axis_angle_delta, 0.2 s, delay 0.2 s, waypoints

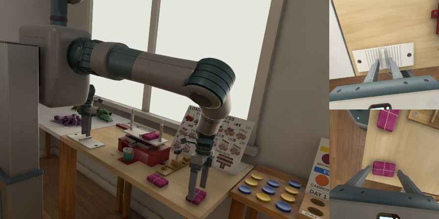R 341 -562 36, 0 0 -100, 100 10 0, 102. L 326 202 49, 0 0 -100, 0 -100 0, 34. Base. Camera -417 -927 542, 78 59 -22, 62 -77 11

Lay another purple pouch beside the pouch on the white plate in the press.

right position: 0.0 0.0 -1.8; rotation: 0.24 0.15 0.96 0.5
left position: 0.0 0.0 0.0; rotation: -0.45 0.49 -0.74 0.9
base: 0.0 -0.1 0.0
